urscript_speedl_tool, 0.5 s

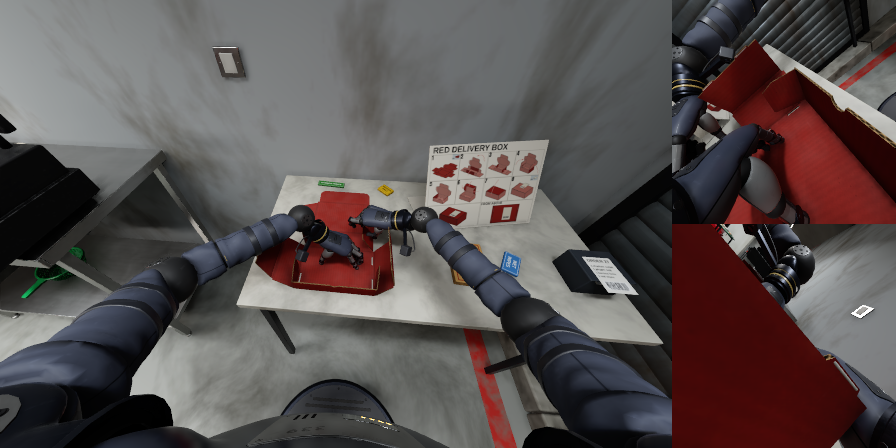R 82 592 491, -34 89 31, -88 -42 24, 26, tips 19 18 107, 16 75 108, 6 43 74, -10 40 66, -21 39 60. L 12 634 386, 2 100 1, -99 2 10, 96, tips 14 12 122, 21 -102 125, 3 -110 123, -12 -105 122, -28 -103 103. Base. Camera 648, 0 75 66, 100 0 0

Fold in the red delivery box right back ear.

speedl(in_tool([0.029, 0.030, 0.083, 0.13, 0.03, -0.10]), a=5) # right
rq_move(189) # right
set_thumb([0.002, 0.001, -0.002]) # right
set_index([0.000, 0.000, 0.000]) # right
set_middle([0.000, 0.000, 0.000]) # right
set_ring([0.000, 0.000, 0.000]) # right
set_little([0.000, 0.000, 0.000]) # right
speedl(in_tool([0.000, 0.000, 0.000, 0.00, 0.00, 0.00]), a=5) # left
rq_move(30) # left
set_thumb([0.002, -0.001, 0.001]) # left
set_index([-0.001, -0.004, -0.001]) # left
set_middle([0.000, 0.007, 0.001]) # left
set_ring([0.000, 0.000, 0.000]) # left
set_little([0.000, 0.000, 0.000]) # left
set_base([0.000, 0.000, 0.000])
